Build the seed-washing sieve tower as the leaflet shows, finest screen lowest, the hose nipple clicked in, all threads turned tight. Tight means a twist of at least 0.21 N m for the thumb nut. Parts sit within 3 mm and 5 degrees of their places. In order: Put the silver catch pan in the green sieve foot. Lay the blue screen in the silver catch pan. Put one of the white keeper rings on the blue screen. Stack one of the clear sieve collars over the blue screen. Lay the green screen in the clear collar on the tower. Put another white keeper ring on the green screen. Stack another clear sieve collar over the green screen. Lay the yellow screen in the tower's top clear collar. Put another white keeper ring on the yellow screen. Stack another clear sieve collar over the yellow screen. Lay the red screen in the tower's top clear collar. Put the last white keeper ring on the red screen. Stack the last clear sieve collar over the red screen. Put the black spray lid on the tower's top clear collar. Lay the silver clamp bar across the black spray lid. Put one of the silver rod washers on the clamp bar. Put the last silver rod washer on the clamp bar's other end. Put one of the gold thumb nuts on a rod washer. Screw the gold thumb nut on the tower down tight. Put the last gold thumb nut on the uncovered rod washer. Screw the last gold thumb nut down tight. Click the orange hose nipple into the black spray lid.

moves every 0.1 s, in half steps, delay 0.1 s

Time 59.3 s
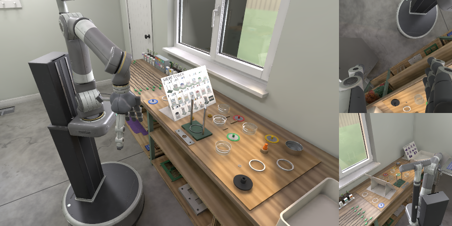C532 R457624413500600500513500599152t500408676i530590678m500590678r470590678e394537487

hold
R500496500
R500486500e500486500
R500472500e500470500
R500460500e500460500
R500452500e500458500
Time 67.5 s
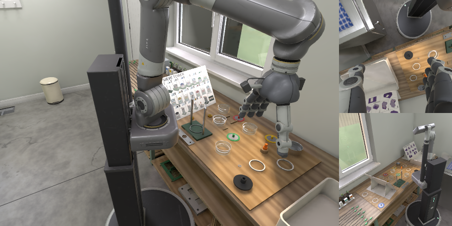C532 R571588369500600500488500599152t500408676i530590678m500590678r470590678e491502425

R499500498 B502500505
hold
hold
hold
hold
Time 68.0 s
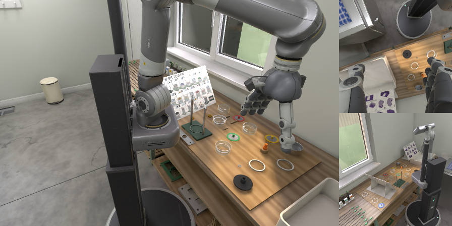C532 R573588372500600500485500599152t500408676i530590678m500590678r470590678e492502425

B500500500
Ri500504498r500504498
Ri500515493r500515493
Ri500524487r500524487
Ri500528483r500528483
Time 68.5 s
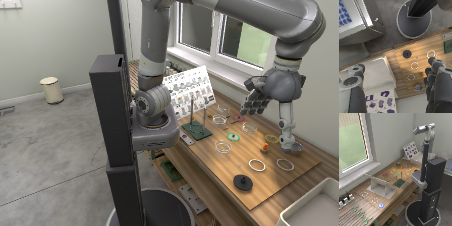C532 R573588372500600500486500599152t500408676i530592677m500590678r470592677e492502425

Ri500522484r500522484
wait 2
Ri500503497r500503497
Rt500503500i500504496m500498500r500504496
R507506506t500511500m500489500
R517514515t500512500m500488500
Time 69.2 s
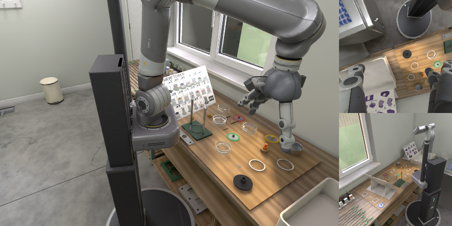C532 R573588372500600500486500599152t500408676i530620661m500590678r470620661e492502425

R534530530500502500500t500511499m500489499
R552544547500504500500t500509499m500490499
R567556559500506500500t500507500m500489500
R575566567500506500500t500506500m500488500
R579570570500508500500t500506500m500495500
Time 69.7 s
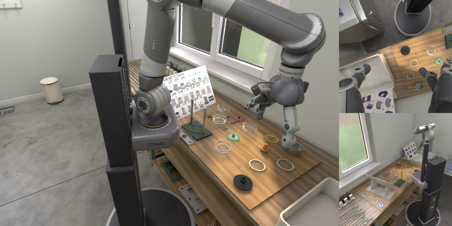C532 R584598381500600500488500599124t500424676i530620661m500572678r470620661e499503423

R581570571501508498500t500507500m500495500
R581570571499508498500t500508500m500497500
R580570573499508498500t500503501i500504497m500488501r500504497
R581568571501510498500t500498500i500505496m500498500r500505496
R579568570501510498500t500502500m500501500
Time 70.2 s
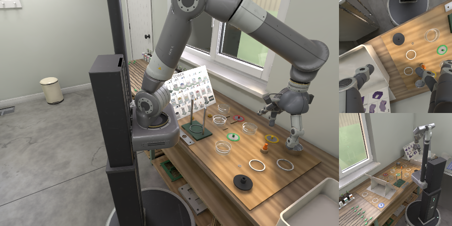C532 R606617401499600499496501600106t500432676i530620661m500562678r470620661e518509419

R579570570501510496500t500504499
R581570571501510496500
R583570571501510498500
R583570571501510498500
R581570571501510498500
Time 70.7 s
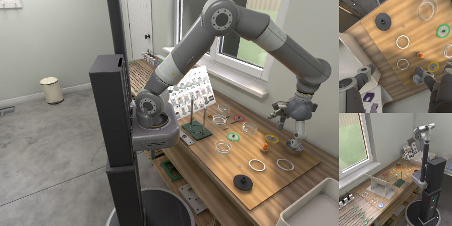C532 R628636420499600500507500600104t500435676i530623658m500562678r470623658e541522420

R579568570499510496500
R581570569499508496500
R583570569501508498500
R583570569501508498500
R581570569501508498500
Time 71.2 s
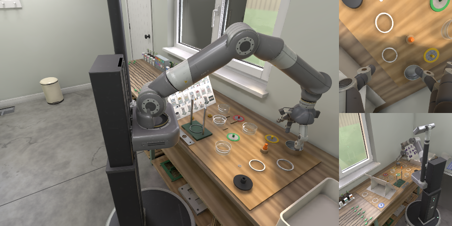C532 R650656440498600500516501599104t500435676i530623658m500562678r470623658e563543429

R572564563
R564556554499504496500
R546542537
R527528522
R514512508501500498500
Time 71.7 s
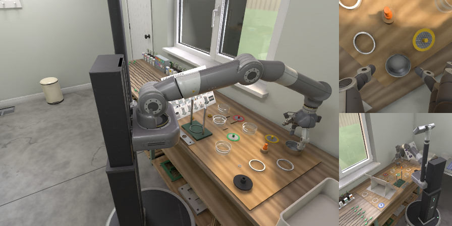C532 R667671455499600499521501598104t500435676i530623658m500562678r470623658e576572440

hold
hold
hold
hold
R503516503
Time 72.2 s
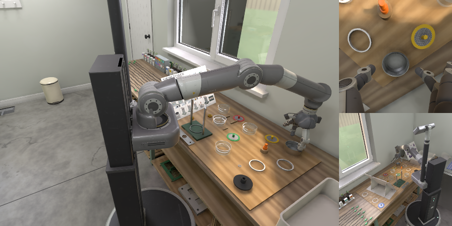C532 R669674457499600499521501598104t500435676i530623658m500562678r470623658e577575441

R505534505
R503542503
R502538501
R500530500
R499520502
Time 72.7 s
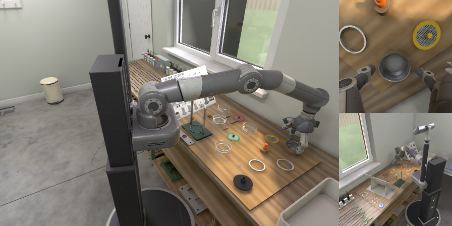C532 R670681458499600499521501598104t500435676i530623658m500562678r470623658e578581442

R499510502
hold
hold
R501500498t500504500m500496500
Rt500512500m500488500
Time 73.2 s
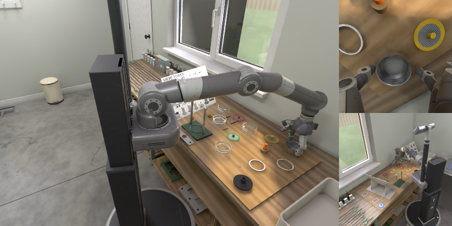C532 R670684458500600499521501598104t500435676i530623658m500562678r470623658e578583442

hold
Rm500488500
Rt500494500m500495500
Rm500495500
Rt500497500i500501499m500495499r500501499
Rt500507500i500498502m500487498r500498502
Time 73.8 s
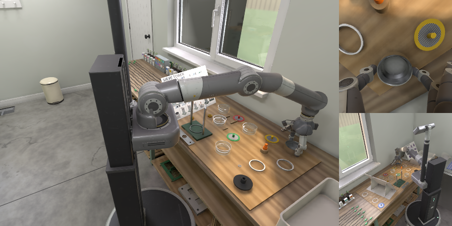C532 R670684458500600499521501598087t500439676i530623658m500549678r470623658e578583442

Rt500514500i500494505m500480497r500494505
Ri500491507m500481497r500491507
Rt500516499i500490507m500479497r500490507
Ri500493505m500479496r500493505
hold
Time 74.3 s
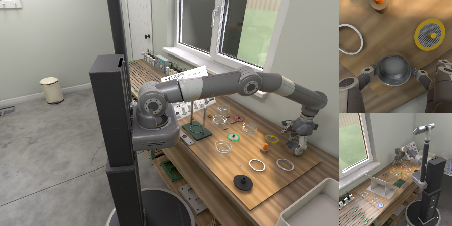C532 R670684458500600499521501598079t500443676i530609669m500545678r470609669e578583442

Ri500501499r500501499
hold
R499496502
R498484501
R491468502
R471452509500502500500
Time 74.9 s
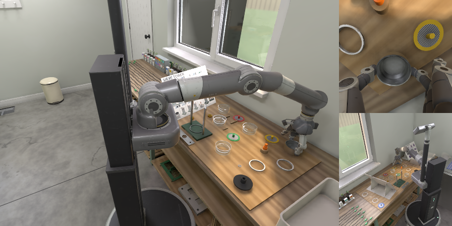C532 R670683458500600499521501598078t500443676i530603673m500545678r470603673e578582442

R447440519500504500500
R427438526500506500500
R413442531500508500500
R404446535499508502500
R392444540501510502500
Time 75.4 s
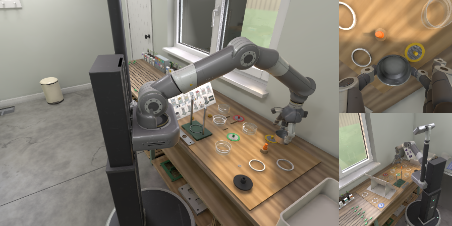C532 R652668464501600500526500597078t500443676i530603673m500545678r470603673e569555442

R386442540499512502500
R384440540499514502500
R385440542499514502500
R385442542499516504500
R386442540499516504500
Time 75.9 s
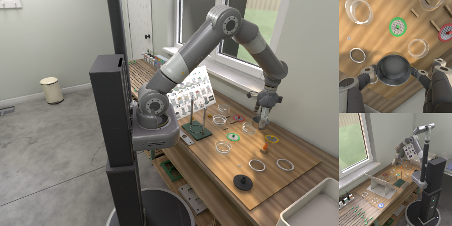C532 R621652476501600500538500593078t500443676i530603673m500545678r470603673e548528445

R388442541499514502500
R385442542499514502500
R385442542499516502500
R385440542501516504500
R387440543501514504500
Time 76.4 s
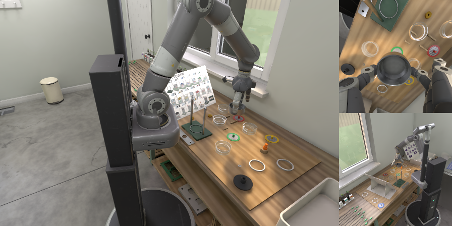C532 R590636487501600500551499586078t500443676i530603673m500545678r470603673e522511446

R388442541499514502500
R385442542499512502500
R387446543499512504500
R390456541499510504500
R403482539499508502500
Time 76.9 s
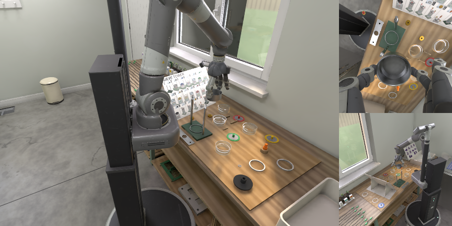C532 R559622498501600500561500579078t500443676i530603673m500545678r470603673e497503441

R422518531499506502500
R447552521
R472580513
R488582507501500502500
R497560503
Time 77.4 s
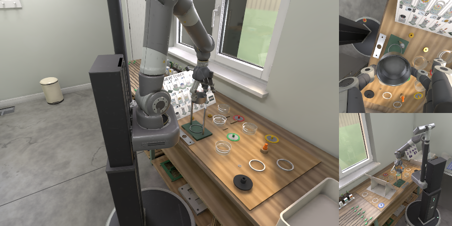C532 R543633504500600499564501577078t500443676i530603673m500545678r470603673e494502442

R500532500
R501512498
hold
hold
hold
R499498498
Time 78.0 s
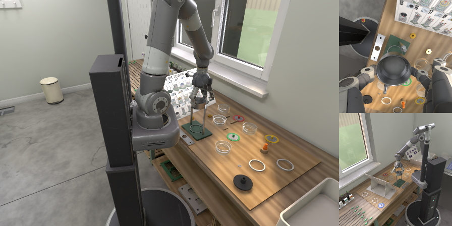C532 R543640504500600500564500577078t500443676i530603673m500545678r470603673e499504446

hold
R501498498
hold
hold
hold
R500522500
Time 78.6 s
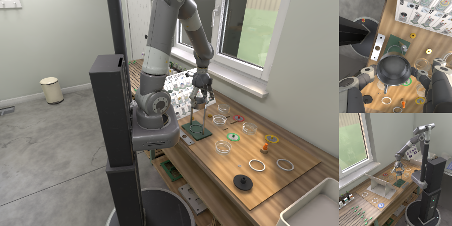C532 R543640503500600500564500577078t500443676i530603673m500545678r470603673e499504445

R500548500
R500580500
R500602500
R500614500
R500610500
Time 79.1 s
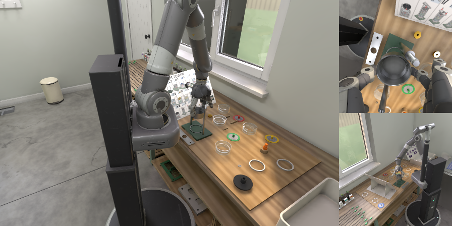C532 R543659503499600500564501577078t500443676i530603673m500545678r470603673e511508454

R498588499
R499560498
R501528498
R500506500
hold
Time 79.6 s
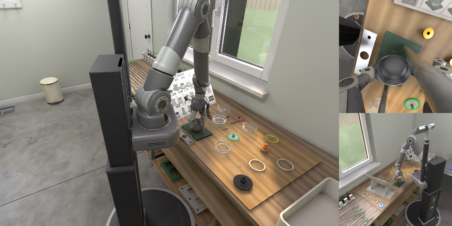C532 R543677503499600500564501577078t500443676i530603673m500545678r470603673e524518467

hold
R502504501
R504510501
R504514501
R502514501
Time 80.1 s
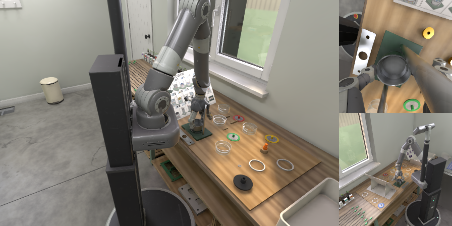C532 R543679504500600500564500577078t500443676i530603673m500545678r470603673e524519468

R498512499
R498508499
hold
hold
R500500500
R500496500
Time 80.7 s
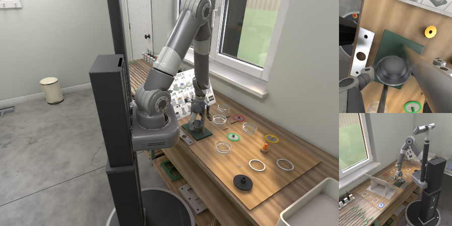C532 R543681503500600500564500577078t500443676i530603673m500545677r470603673e526520470

R502496499
R503498497
R503502497
R502504499
R499504502
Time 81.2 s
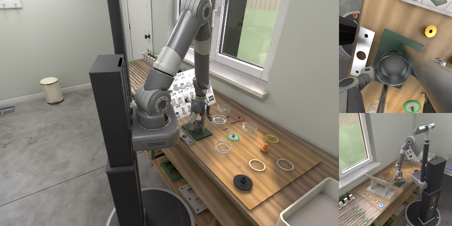C532 R544680503500600500564500577078t500443676i530603673m500545677r470603673e526520470

R498502501
R498502501
R498502501
hold
hold
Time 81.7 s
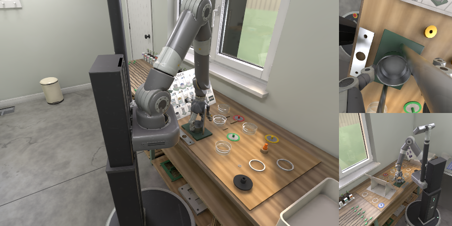C532 R544681503500600500564500577078t500443676i530603673m500545677r470603673e526521470

R498504501t500507500i500503498m500489499r500503498
Rt500501500i500501500m500499500r500501500
Rt500498500m500501501
Rt500497500m500503501
Rt500496500m500503500
Rt500492500i500506496m500512500r500506496
Rt500492500i500513491m500513500r500513491
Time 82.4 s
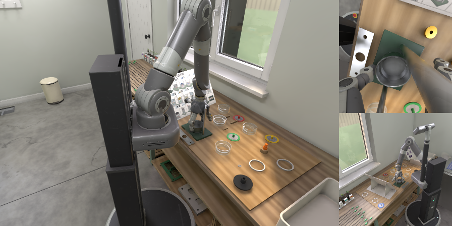C532 R543682504500600500564500577086t500439676i530603673m500549678r470603673e526521471

Rt500496500i500516488m500511500r500516488
Rt500501500i500515489r500514489
Rt500502500i500510492r500510492
Ri500506495r500506495
Ri500503497m500501500r500504497
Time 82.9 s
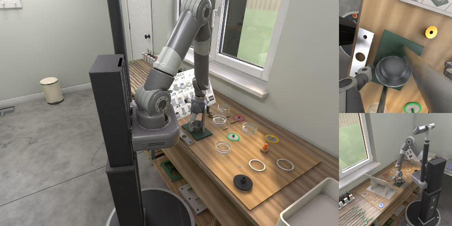C532 R543682504500600500564500577102t500436676i530623659m500561678r470622659e526521471

R501492498
R501478498i500502498
R500454500t500509500m500492500
R500426500t500512500m500488500
R498402501m500488500
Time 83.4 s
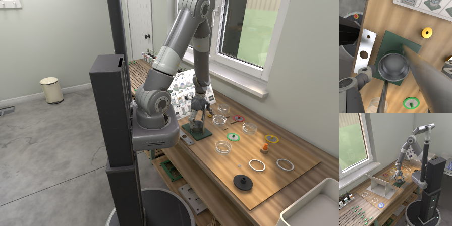C532 R543676503500600500564500577100t500437676i530621660m500560678r470624657e523518467

R497386505t500508500m500488495
R490378514t500505500m500488489
R481378526499498502500t500504500m500487485
R466386541498496501500t500509492m500488487
R456396557498494501500t500512487m500489492
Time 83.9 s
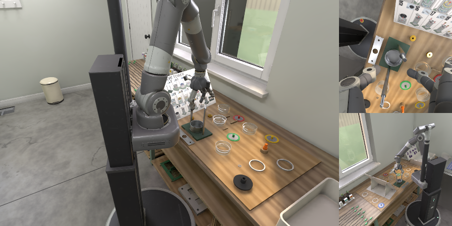C532 R540643507500600501564499577064t500449676i530622659m500537666r470625657e504505449

R444410570499494502500t500512484m500490496
R435426580499492502500t500511487
R430440587499490502500t500508492m500494499
R426454594500488500500t500506497m500496500
R423464598500486500500t500504500
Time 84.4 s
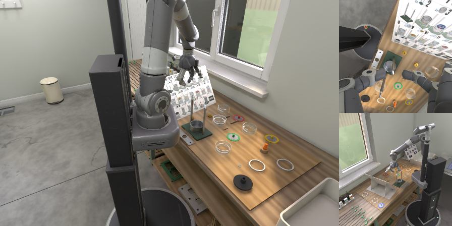C532 R523621528500600500557500582034t500467657i530622659m500525660r470625657e494503446

R421474597499486502500t500504501
R420480599501486502500t500504501
R420488599502486501500
R418498598502486501500t500505499i500501499m500496498r500499501
R418508598502486501500t500503500i500503497m500499500r500500499
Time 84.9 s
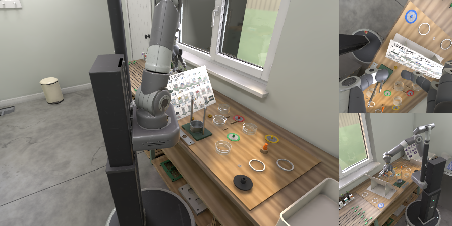C532 R502615555500600499546500589027t500472658i530622659m500523660r470625657e500508462

R421520597502486501500t500502499i500502498m500496498r500499500
R424532594502486501500t500501501i500504496m500502501r500500499
R427546590502488501500i500505496r500505496
R430562587502490501500r500505496
R436578576502492501500
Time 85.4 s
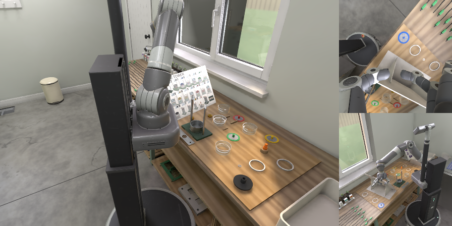C532 R482622579500600499536501593024t500475658i530622660m500522660r470620661e501521488

R447592567502494501500i500501499
R459604553504496501500
R468614541504496501500
R480620528
R487626517
